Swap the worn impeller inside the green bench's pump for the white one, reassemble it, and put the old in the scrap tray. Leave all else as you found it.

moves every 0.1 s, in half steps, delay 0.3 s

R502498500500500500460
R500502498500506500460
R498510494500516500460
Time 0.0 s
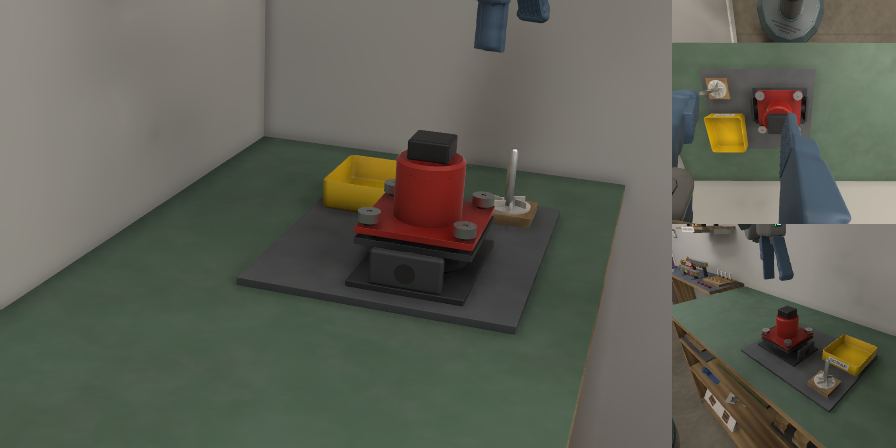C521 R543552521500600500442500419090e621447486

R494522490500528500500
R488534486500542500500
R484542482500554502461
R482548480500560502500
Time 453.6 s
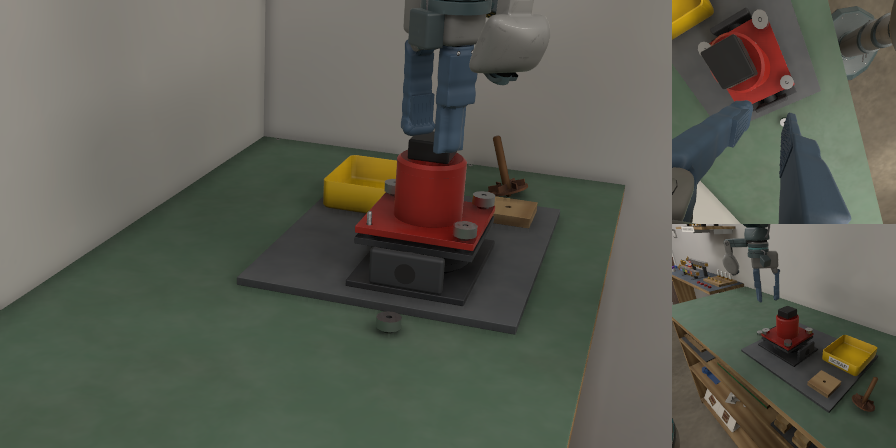C521 R529576503500600501555500417040e605455485

R483570464498478502500
R492588486498490502500
R498596496
R502598500
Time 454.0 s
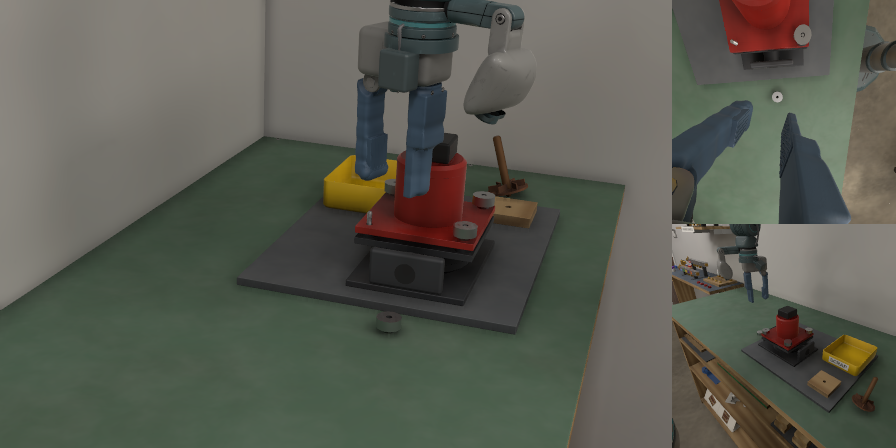C521 R520584488500600501578500438040e596460478

R504592502
R504570502
R504546500
R502520500
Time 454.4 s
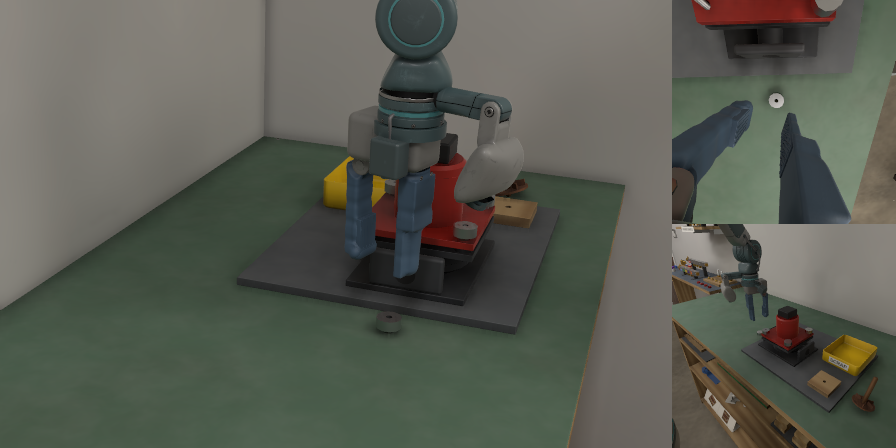C521 R519605487500600500580500440040e585469479

hold
hold
hold
hold
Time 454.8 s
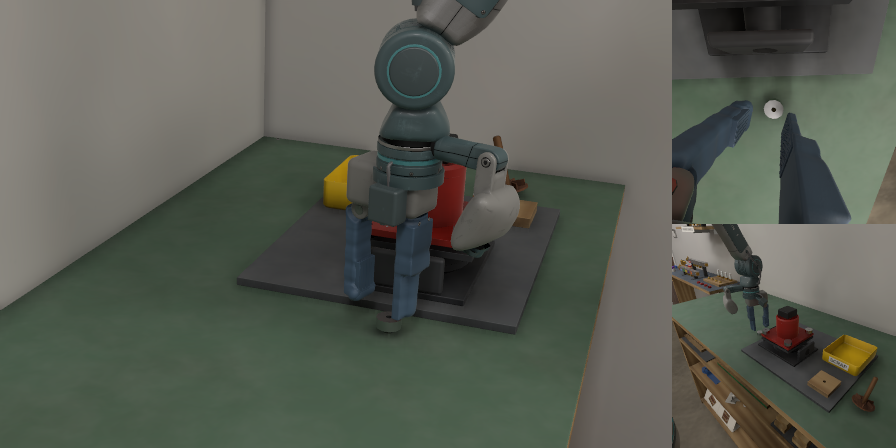C521 R520614487500600500580500440040e580475479

hold
hold
R504496502
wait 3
R502514500
R500528500
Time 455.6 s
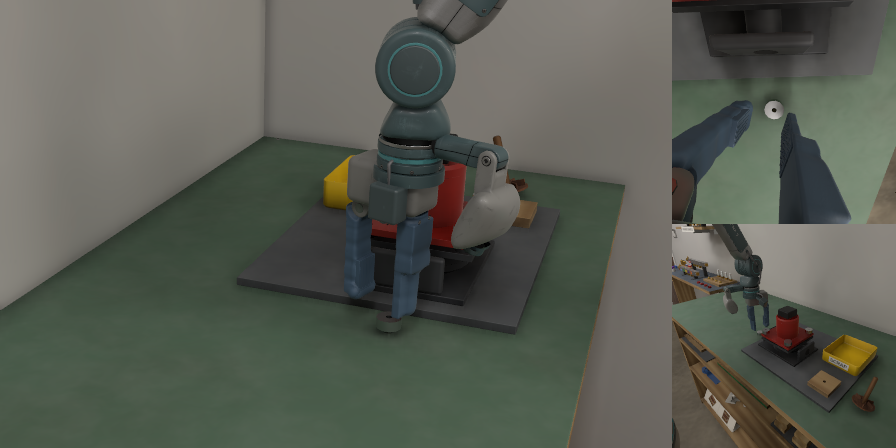C521 R520614487500600500580500440040e580475480

R500534500
R502528502
R500516504
R498504504
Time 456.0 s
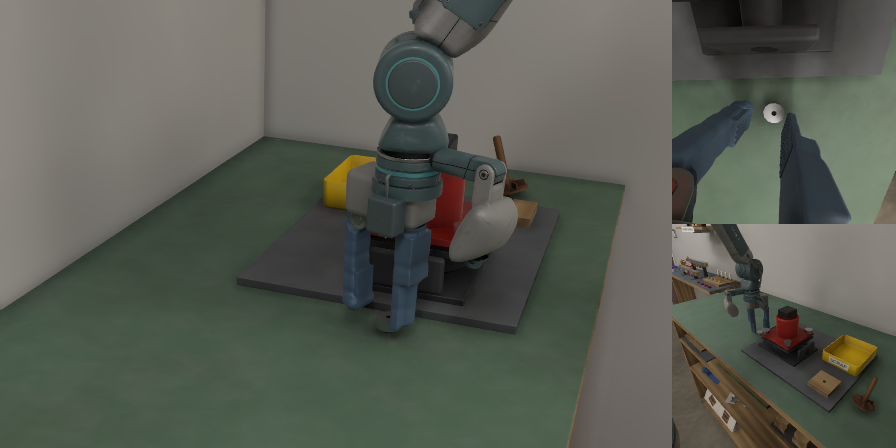C521 R519618487500600500580500440040e578477480

hold
hold
R502498502500500500460
hold
